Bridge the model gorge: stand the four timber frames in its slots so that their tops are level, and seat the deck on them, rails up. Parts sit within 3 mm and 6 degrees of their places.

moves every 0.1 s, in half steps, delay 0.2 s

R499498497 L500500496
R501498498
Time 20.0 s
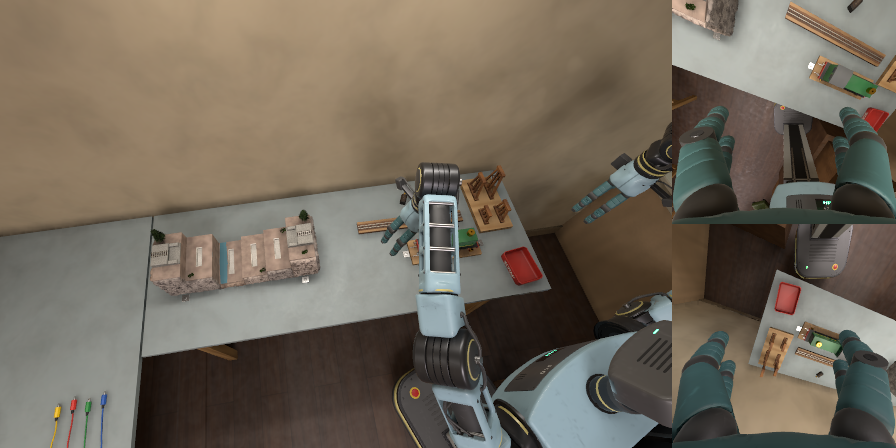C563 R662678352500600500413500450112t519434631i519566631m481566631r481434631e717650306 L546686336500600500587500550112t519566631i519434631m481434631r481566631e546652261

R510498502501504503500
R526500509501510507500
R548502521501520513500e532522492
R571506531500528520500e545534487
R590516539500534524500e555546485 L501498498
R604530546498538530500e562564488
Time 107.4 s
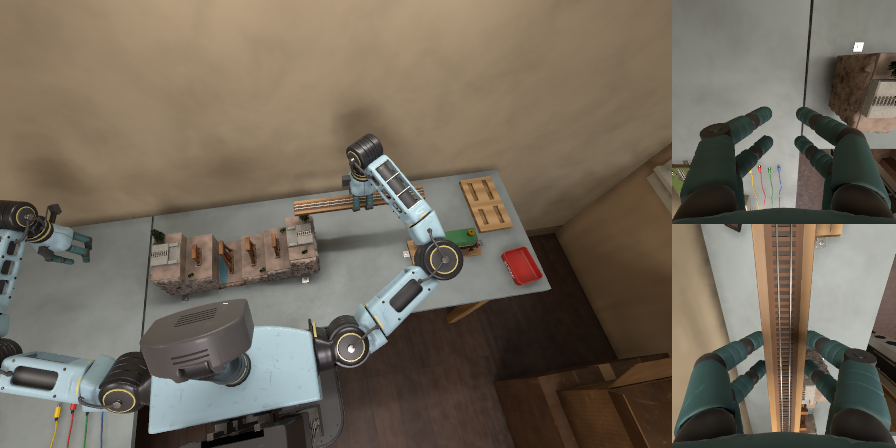C563 R512717376501600501514501401037t519475630i519528631m481528631r481475630e558685319 L323720336500600499599500514024t519520631i519480631m481480631r481520631e324685262

R358500460e440472548
R358500460
R358502460
R358502460
R358502460
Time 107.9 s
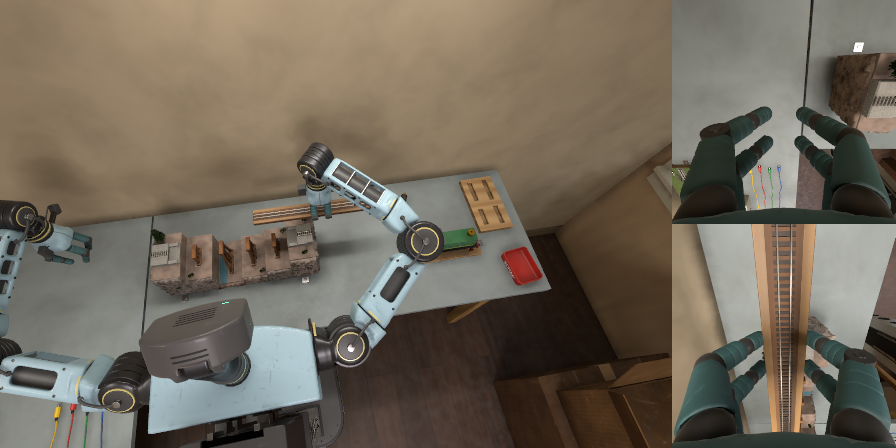C563 R480717368501600501514501401037t519475630i519528631m481528631r481475630e546680328 L323720336500600499599500514024t519520631i519480631m481480631r481520631e324685262

R360502460t500531486i500451470m500451470
R359502462e393476536
R360502460499498502500
R358504460
R360512460
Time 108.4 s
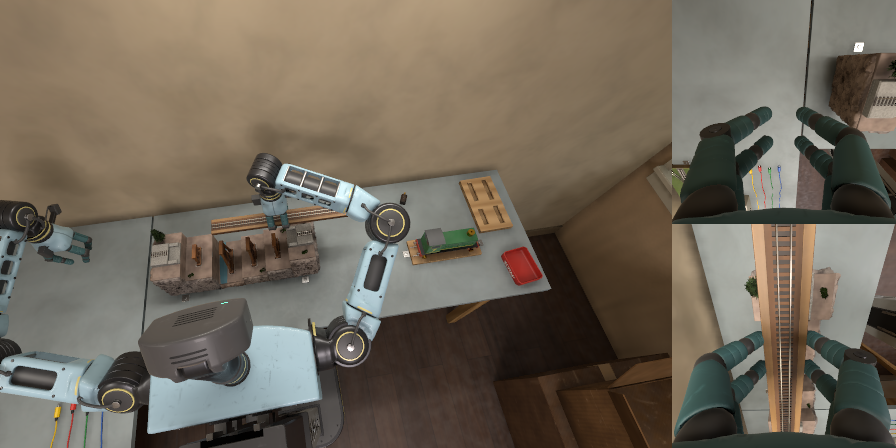C563 R454717362501600501514500401037t519475630i519527631m481528631r481475630e525675337 L323720336500600499599500514024t519520631i519480631m481480631r481520631e324685262

R362522461
R376542465
R397564470
R427578477
R459580484
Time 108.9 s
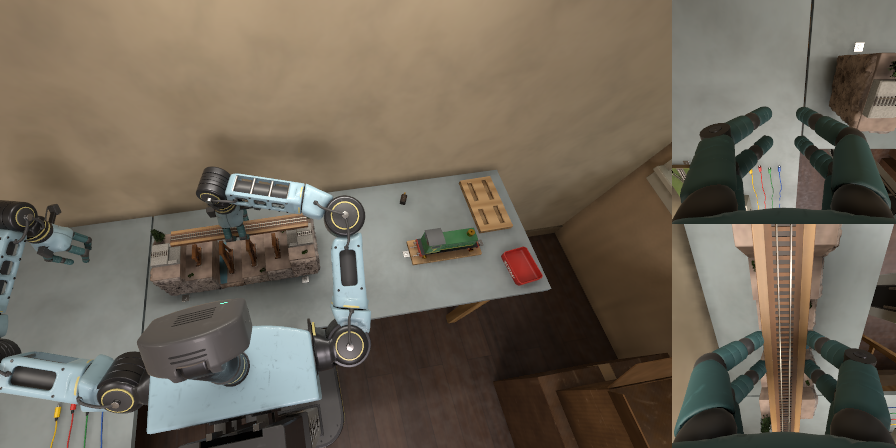C563 R426725354502600500515500401037t519475630i519527631m481528631r481475630e502675339 L323721336500600499599500514024t519520631i519480631m481480631r481520631e324685262

R482562490
hold
R502514496
hold
hold
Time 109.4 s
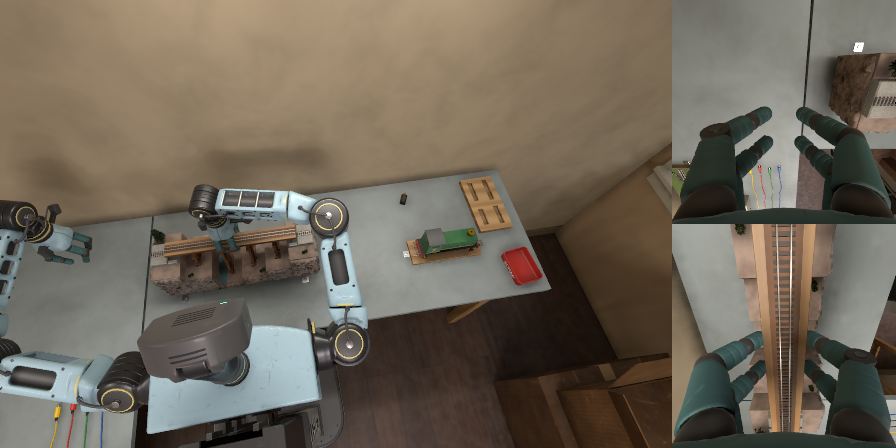C563 R422734353501600500515500401037t519475630i519527631m481528631r481475630e497680340 L323720336500600499599500514024t519520631i519480631m481480631r481520631e324685262

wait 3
R504498500 L504498500
R505498498
hold
R505498498
L503498497
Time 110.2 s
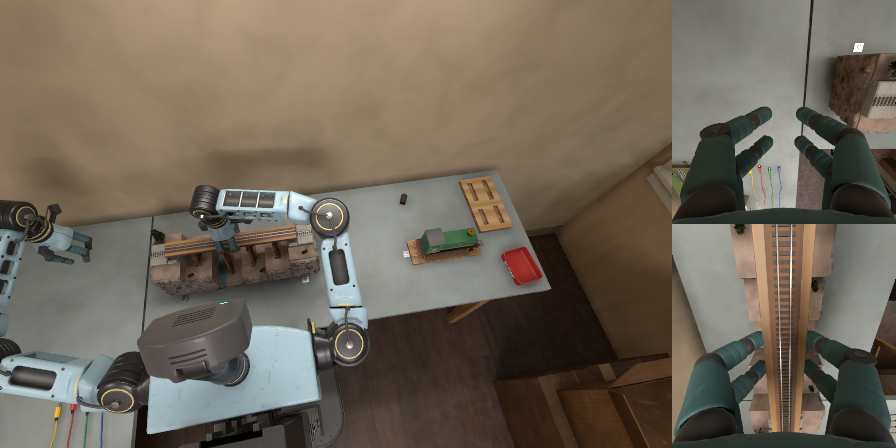C563 R422735353500600500515500401037t519475630i519527631m481528631r481475630e498680340 L323720337500600499599500514024t519520631i519480631m481480631r481520631e324685263

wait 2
R500506500
R499512502499498502500
R499520502
R500522500
R503522499
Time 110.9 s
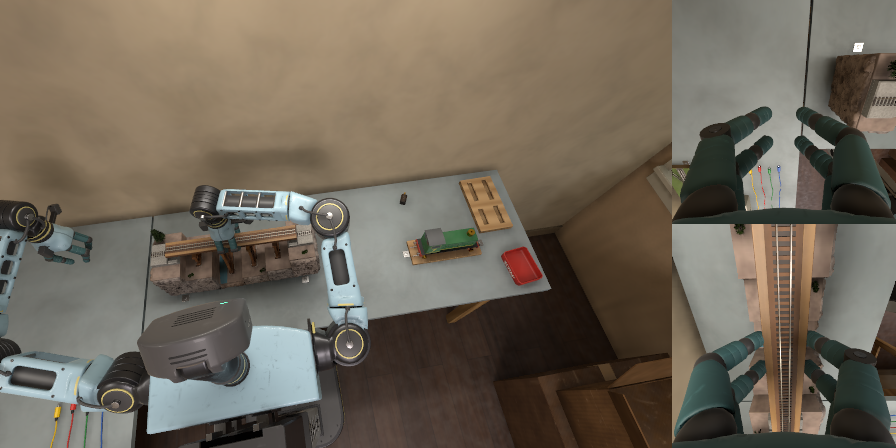C563 R422736353500600500515500401037t519475630i519527631m481528631r481475630e498681341 L323720337500600499599500514024t519520631i519480631m481480631r481520631e324685262

R503520497
R503518497
R503514497
R503510499
R503504499t500530487
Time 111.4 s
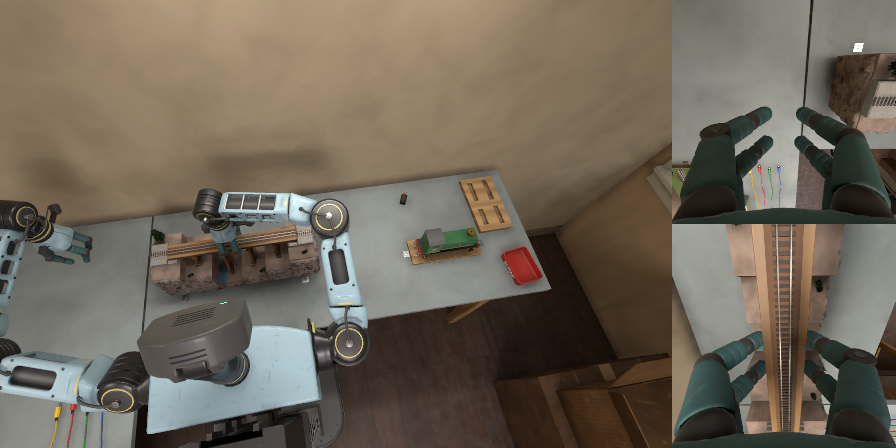C563 R422740353500600500516500401037t519475630i519527631m481528631r481475630e498683341 L323720337500600499599500514024t519520631i519480631m481480631r481520631e324685262

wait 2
R501502498 L503498499
hold
R501504498
R501504498502502501500
hold
R501506498
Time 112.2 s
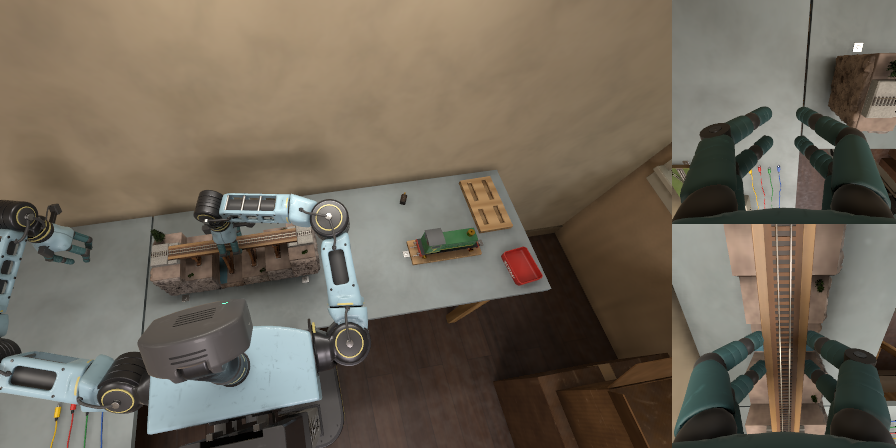C563 R422741353500600500515500401037t519474630i519527631m481527631r481475630e498683341 L324720337500600500599500514024t519520631i519480631m481480631r481520631e324685263

R501506498500500500500
hold
hold
hold
R503498499
hold
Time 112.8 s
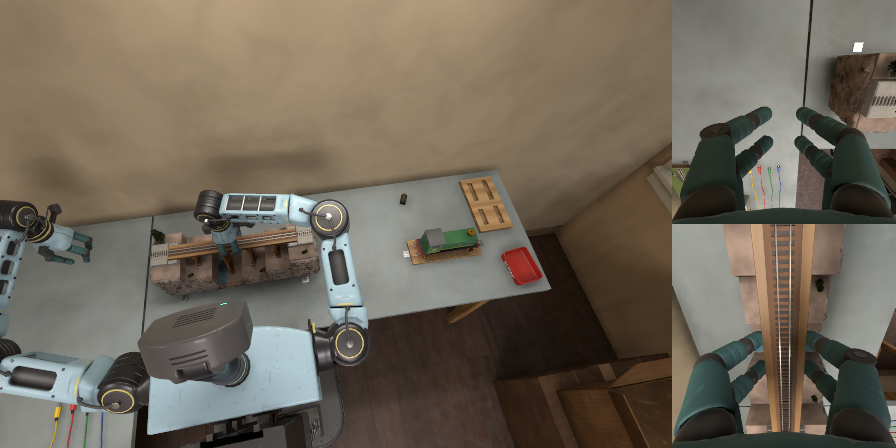C563 R422741353500600500515500401037t519474630i519527631m481527631r481474630e498683341 L323720337500600499599500514024t519520631i519480631m481480631r481520631e324685263

hold
hold
R503498497500500500500
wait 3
R503500499t500522492i500463482m500463482r500535484
R501502498t500507498i500488497m500488497r500511497
R501506498502500501500t500499500i500501500m500501500r500499500
Rt500497500i500503500m500503500r500497500
Rt500495500i500505500m500505500r500494500
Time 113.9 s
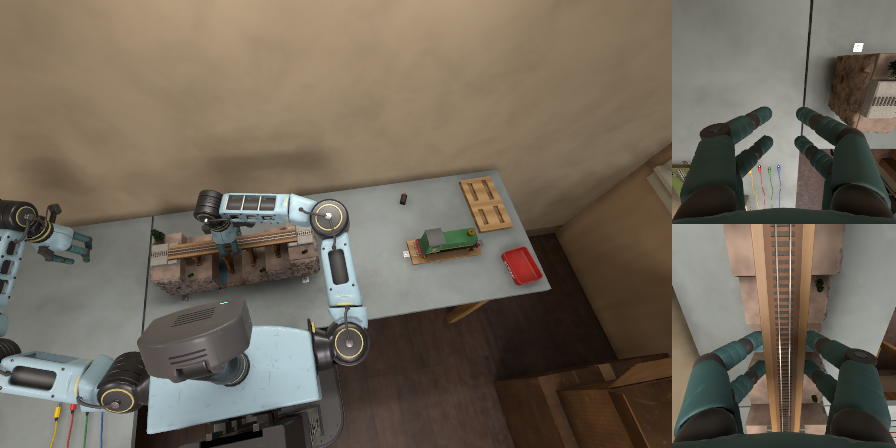C563 R422741353500600500515500401040t519473630i519528631m481529631r481473631e498683341 L323720337500600500599500514024t519520631i519480631m481480631r481520631e324685262

Rt500489501i500510500m500510500r500489500
hold
Rt500494500i500506500m500506500r500494500
Rt500499500i500502500m500502500
hold
